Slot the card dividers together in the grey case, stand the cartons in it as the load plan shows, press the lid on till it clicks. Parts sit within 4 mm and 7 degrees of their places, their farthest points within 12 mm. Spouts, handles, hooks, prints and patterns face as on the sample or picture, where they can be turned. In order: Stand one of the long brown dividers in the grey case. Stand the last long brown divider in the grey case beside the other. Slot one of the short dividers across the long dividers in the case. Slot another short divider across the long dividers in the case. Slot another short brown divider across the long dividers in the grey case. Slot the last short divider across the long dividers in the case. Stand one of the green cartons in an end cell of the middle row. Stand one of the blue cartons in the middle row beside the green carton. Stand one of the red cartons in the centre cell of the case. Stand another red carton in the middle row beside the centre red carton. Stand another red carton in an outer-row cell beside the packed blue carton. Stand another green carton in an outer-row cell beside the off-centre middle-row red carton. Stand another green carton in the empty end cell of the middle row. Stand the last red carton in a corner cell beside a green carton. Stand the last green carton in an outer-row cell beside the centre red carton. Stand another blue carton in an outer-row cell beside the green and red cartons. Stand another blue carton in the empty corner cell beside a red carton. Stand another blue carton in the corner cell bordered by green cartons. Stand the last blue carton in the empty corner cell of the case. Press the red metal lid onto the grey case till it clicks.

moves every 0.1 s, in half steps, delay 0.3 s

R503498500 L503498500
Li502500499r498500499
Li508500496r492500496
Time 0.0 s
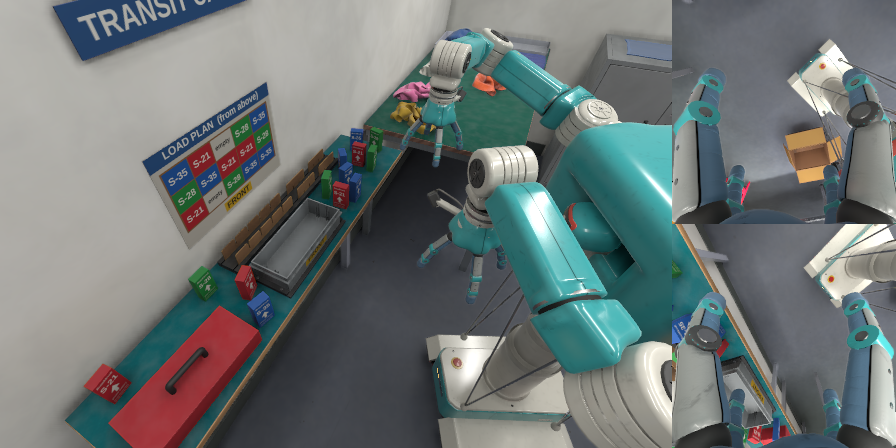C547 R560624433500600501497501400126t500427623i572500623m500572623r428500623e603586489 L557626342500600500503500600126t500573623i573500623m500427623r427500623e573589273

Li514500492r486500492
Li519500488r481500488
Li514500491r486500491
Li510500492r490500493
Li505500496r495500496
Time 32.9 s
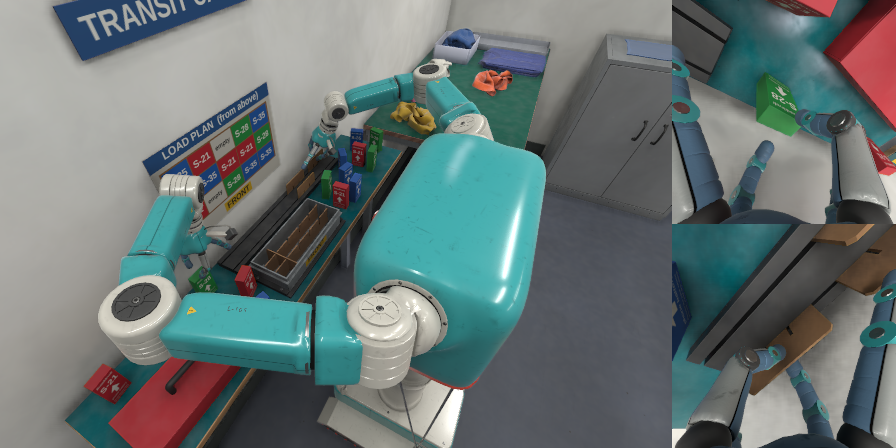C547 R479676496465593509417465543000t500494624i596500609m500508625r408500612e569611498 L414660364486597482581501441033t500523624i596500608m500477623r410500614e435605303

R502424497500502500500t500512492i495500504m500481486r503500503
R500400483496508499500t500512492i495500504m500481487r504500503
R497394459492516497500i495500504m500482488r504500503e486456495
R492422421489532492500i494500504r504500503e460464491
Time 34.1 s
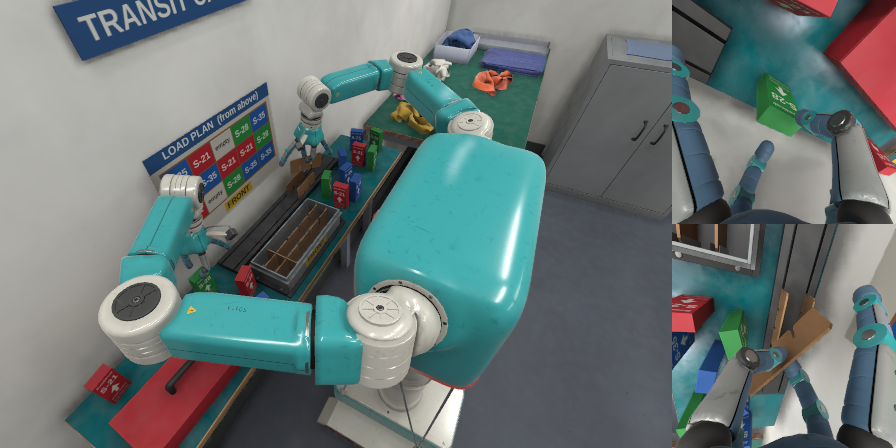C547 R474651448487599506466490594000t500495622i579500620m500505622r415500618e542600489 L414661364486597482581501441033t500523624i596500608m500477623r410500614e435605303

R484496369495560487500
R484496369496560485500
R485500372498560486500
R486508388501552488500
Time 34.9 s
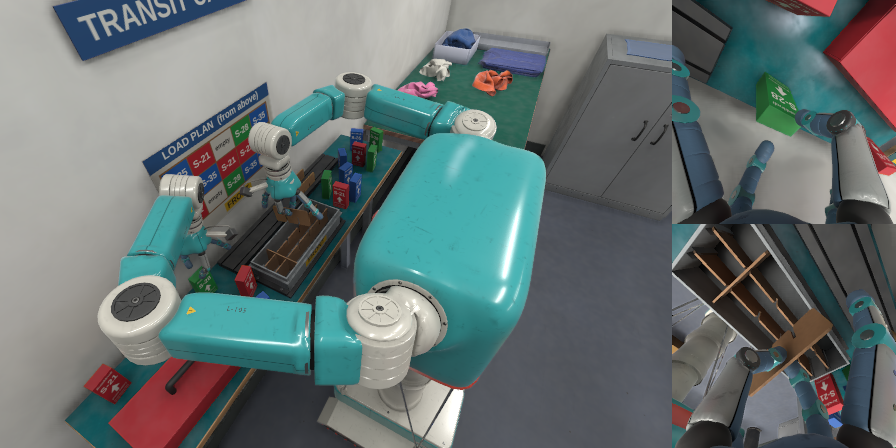C547 R468653396510599502543493590000t500495622i576500621m500506622r415500618e507601454 L414661364486597482581501441033t500523624i596500608m500477623r410500614e435605303

hold
hold
hold
R503514500
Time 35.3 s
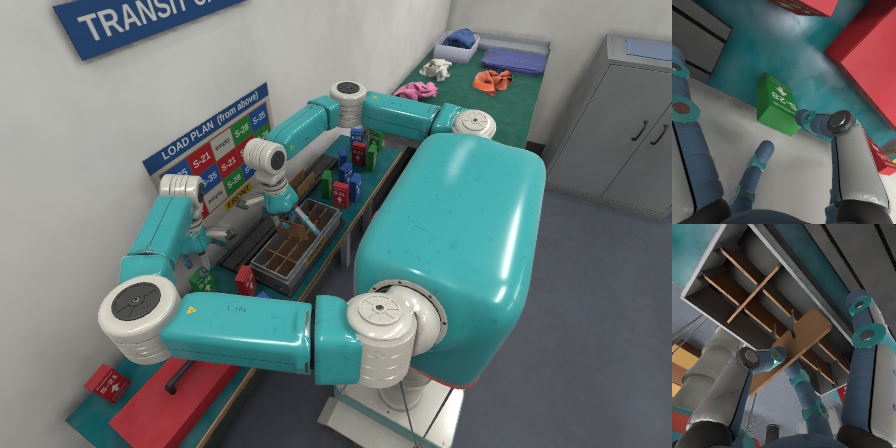C547 R468657396511599502545493589000t500495622i576500621m500506622r415500618e506603452 L414660364486597482581501441033t500523624i596500608m500477623r410500614e435605303

R501528498497500500500
R500522500499500504500
R499508502503500510500
R504504498509500519500
R512510494514500525500
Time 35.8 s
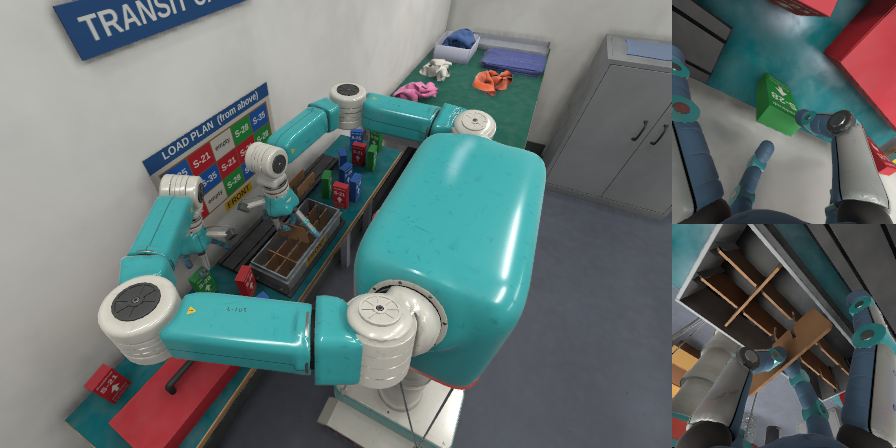C547 R468661396510599501545494589000t500495622i576500621m500506622r415500618e506606453 L414661364486597482581501441033t500523624i596500608m500477623r410500614e435605303

R512518494510500517500
R508528496
R505542496
R504550498
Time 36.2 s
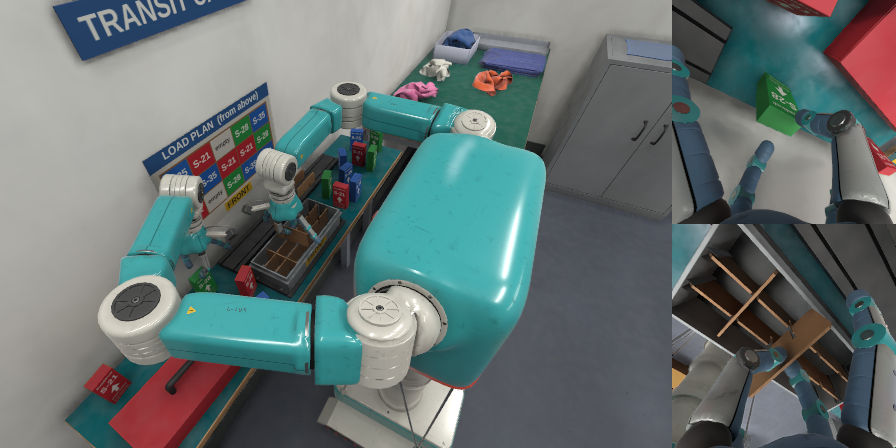C547 R469663395496600508546494589000t500495622i576500621m500506622r415500618e507604453 L414660364486597482581501441033t500523624i596500608m500477623r410500614e435605303

R503546500502500501500
R502536501
R501518498
hold
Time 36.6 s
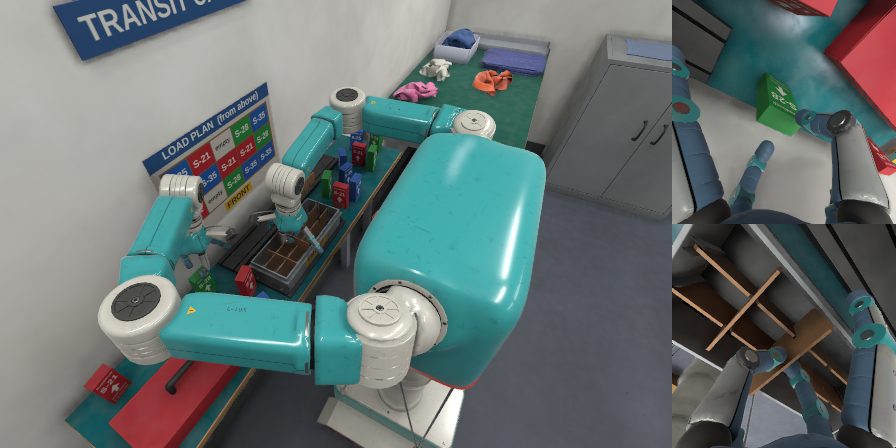C547 R469673395496600509546494589000t500495622i576500621m500506622r415500618e506610453 L414660364486597482581501441033t500523624i596500608m500477623r410500614e435605303

hold
hold
R503500500t500506497m500491495
R503498500t500499500m500499500
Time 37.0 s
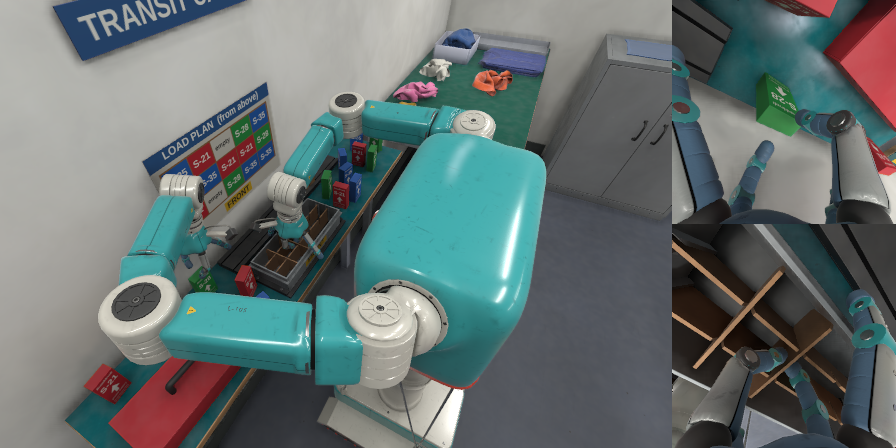C547 R469676395495599509546494589000t500495622i576500621m500506622r415500618e506611452 L414660364486597482581501441033t500523624i596500608m500477623r410500614e435605303

Rt500498500m500501500
Rt500497500m500502500
Rt500497499m500503499
R501492498t500492500i506500497m500509500r497500498
R501474498t500491500i511500494m500509500r495500496
R500452500t500493501i515500491
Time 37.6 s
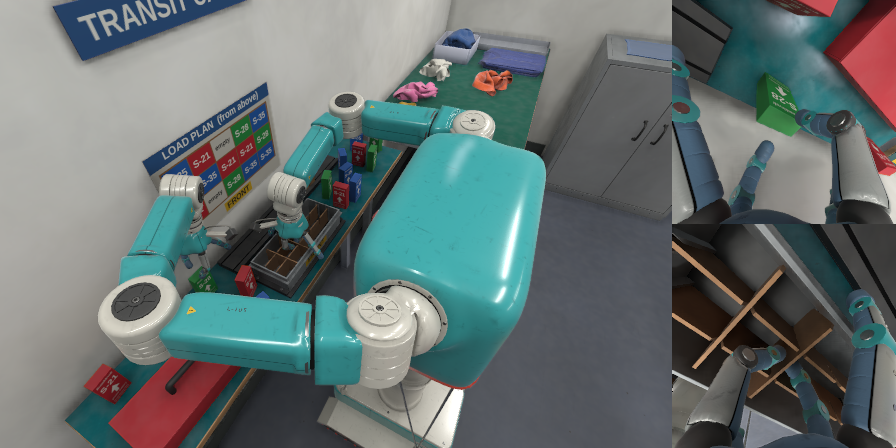C547 R469676395495599509546494589003t500492622i576500621m500508623r415500618e506611453 L414661364486597482581501441033t500523624i596500608m500477623r410500614e435605303

R502428504500498500500m500504501
R504418512500490500500i508500495r491500492
R505442545500468497500i506500496
R507472583500444493500i505500496
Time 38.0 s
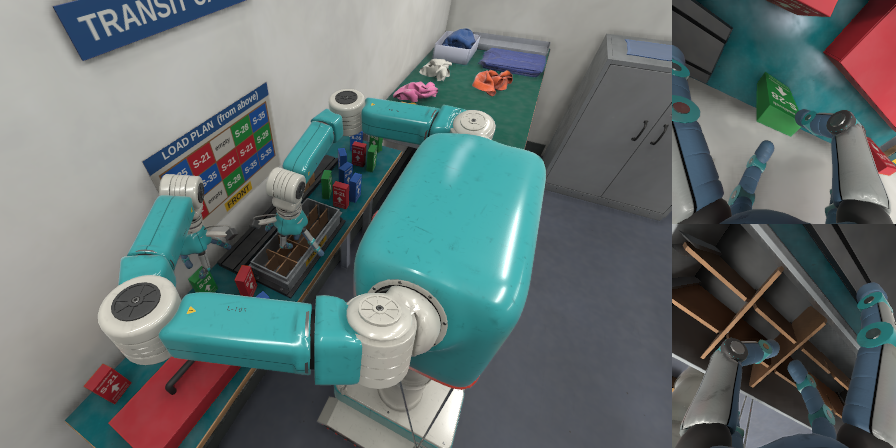C547 R469669395495599509546494589019t500483622i587500615m500516623r413500616e506606453 L414660364486597482581501441033t500523624i596500608m500477623r410500614e435605303

R508490613499426492500r494500495
R510496625497416490500
R511498627499412492500i502500498r498500498
R510498629497410493500r498500498
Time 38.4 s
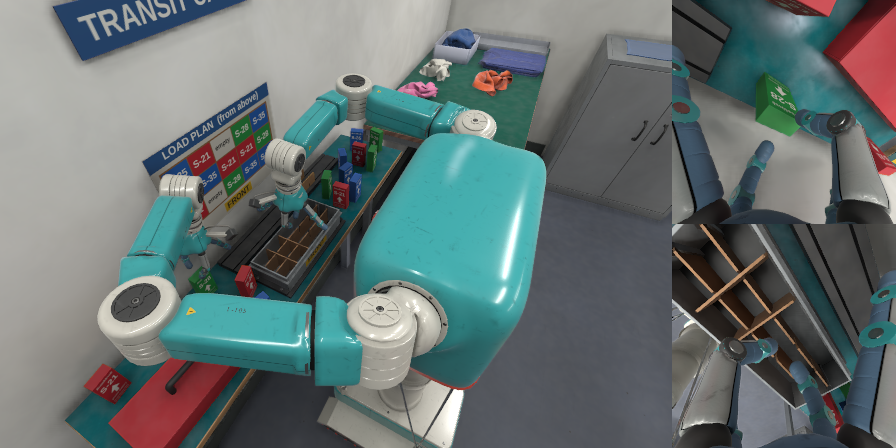C547 R470659412496600507509493599021t500483623i595500610m500517623r408500612e515602466 L414661364486597482581501441033t500523624i596500608m500477623r410500614e435605303

R509498631496410495500r498500498
R510500629496412495500
R510518615498418496500
R507538595500432497500r497500497
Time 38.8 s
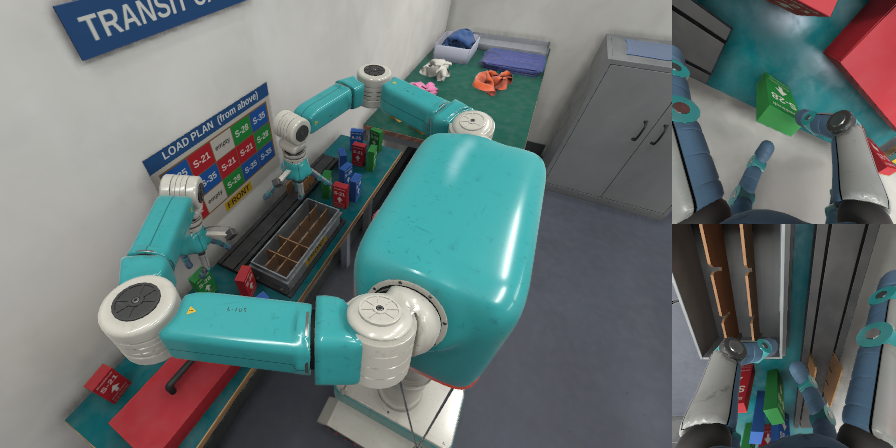C547 R472659440498600502445497584021t500483623i594500610m500517623r407500611e530603483 L414660364486597482581501441033t500523624i596500608m500477623r410500614e435605303

R503544558500458500500r497500497
R501536523500482500500
R502518504
R501504498500498500500
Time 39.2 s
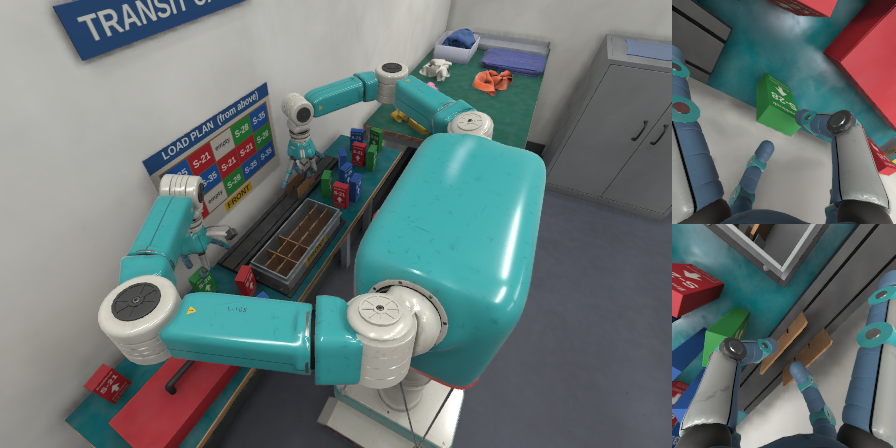C547 R473665460500600500414500551021t500483623i594500610m500517623r406500611e540607489 L414660364486597482581501441033t500523624i596500608m500477623r410500614e435605303

hold
hold
R503508500t500504500i502500498m500495500
R503518500e500504500
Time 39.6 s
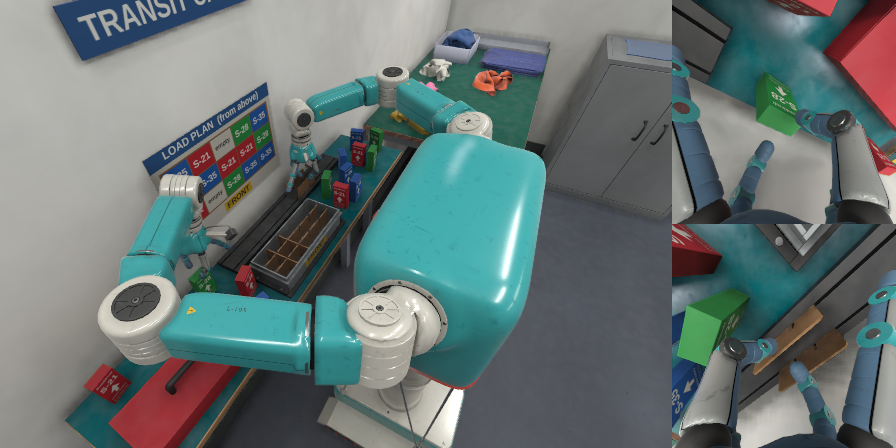C547 R473669461500600500411500546021t500483623i594500610m500517623r406500611e540609489 L414660364486597482581501441033t500523624i596500608m500477623r410500614e435605303

R502524501t500504500m500494499
R500522500500500500500t500504500m500494499
R501514498t500504500m500495500
R501504498t500504500m500495500
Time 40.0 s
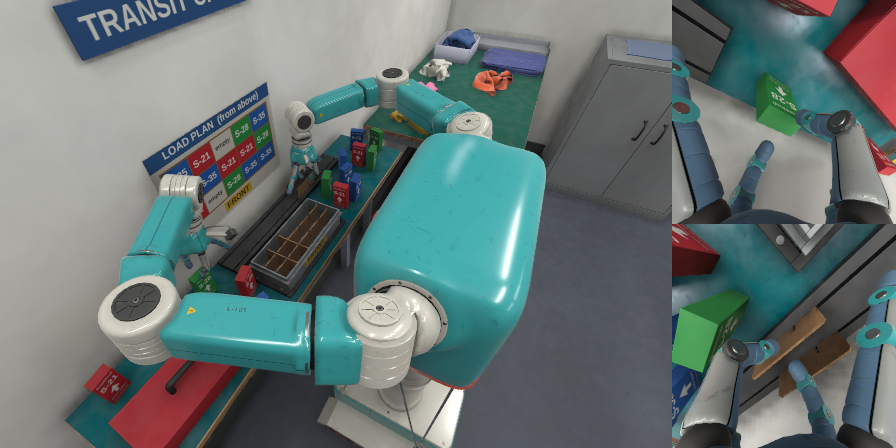C547 R473673461500600500411500546013t500486623i594500610m500513623r406500611e539610489 L414661364486597482581501441033t500523624i596500608m500477623r410500614e435605303

Rt500505500m500495500
R503496500t500505500m500495500
R503492500t500505500m500495500
R501482498t500502498m500495497r498500498
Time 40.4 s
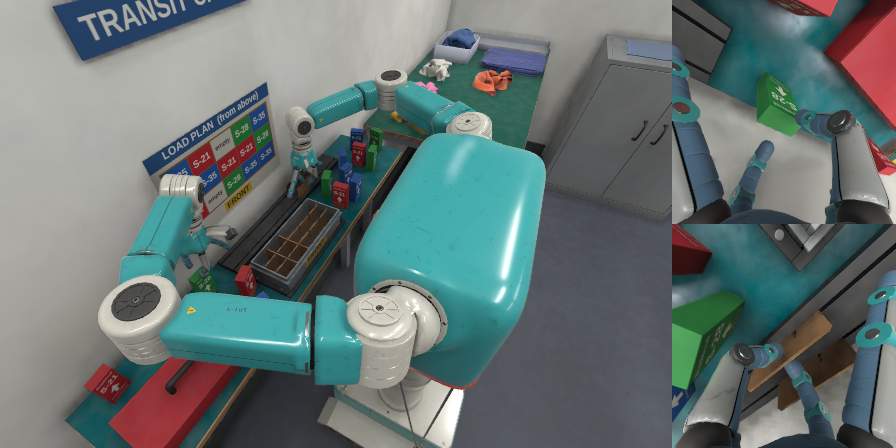C547 R473676461500600500411500546004t500491623i594500610m500508623r406500611e539611489 L414660364486597482581501441033t500523624i596500608m500477623r410500614e435605303

R501446498t500507495i500500499m500487491r499500499
R502410494500502500500t500512491i497500502m500481486r502500502
R503384478500516497500t500513492i495500504r504500503
R504376456499536494500i495500503m500482488r505500504
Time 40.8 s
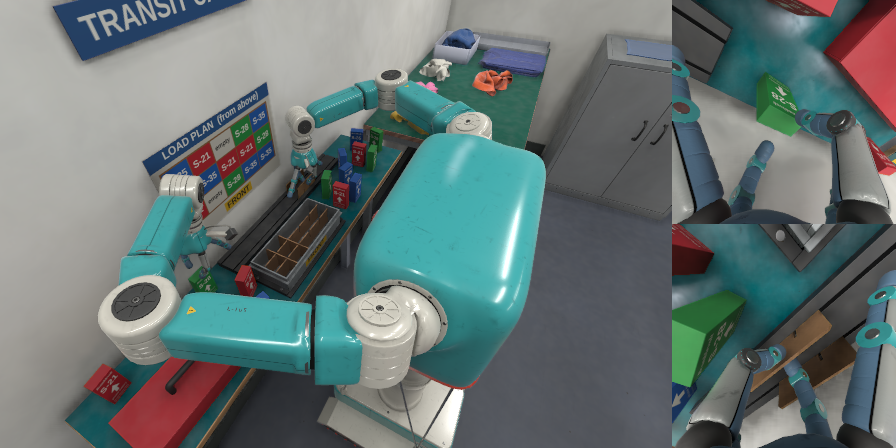C547 R473670461500600500411500546000t500493623i594500611m500505623r407500611e540608489 L414661364486597482581501441033t500523624i596500608m500477623r410500614e435605303

R501396422497564493500i497500502r505500504
R501428394497586490500r505500503e455458463
R502464382499598487500i501500500r503500502e446466455
R503488380502602487500r502500501
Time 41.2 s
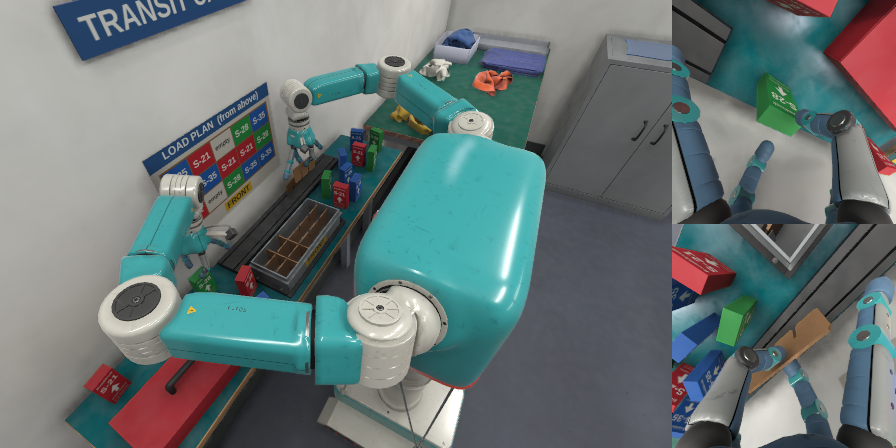C547 R473649455502600499422502563000t500494622i586500617m500505622r411500615e536597486 L414660364486597482581501441033t500523624i596500608m500477623r410500614e435605303

R502502382505602486500i501500499r504500502
R501512384505600486500
R502540396505588486500i498500501r504500502
R501564418505572489500i497500502r504500502
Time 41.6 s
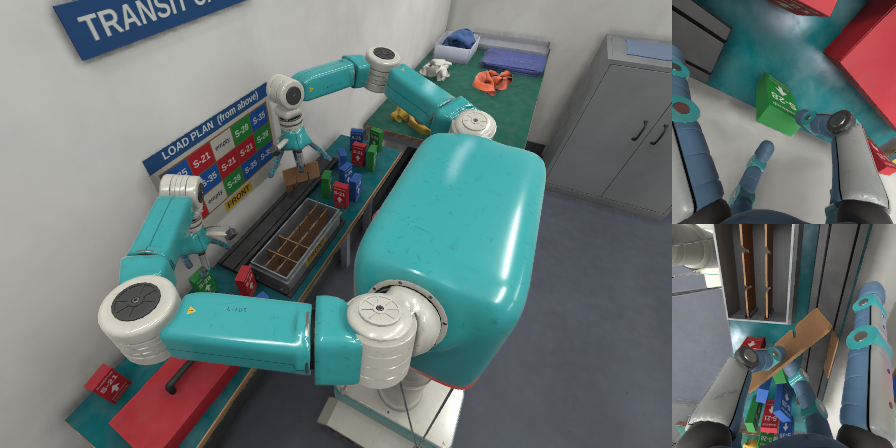C547 R474642429509599496484506599000t500494622i584500618m500505622r415500618e524591475 L414661364486597482581501441033t500523624i596500608m500477623r410500614e435605303

R502564452503544495500
R501546481501518498500i497500502r504500502
R502522497i499500500 L503496500
hold
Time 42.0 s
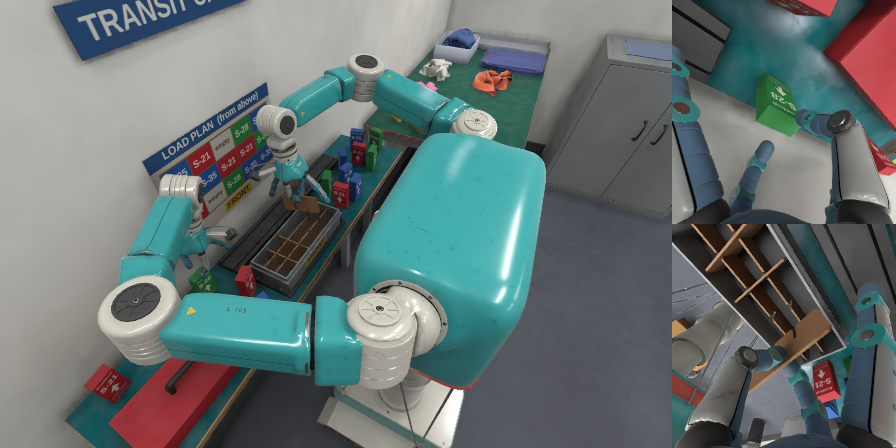C547 R474653409515599493543500590000t500494622i583500619m500505622r421500620e515595465 L414661364486597482581501441033t500523624i596500608m500477623r410500614e435605303

hold
Ri497500501r501500500
R501500498
R503514500499500502500i496500502r501500500
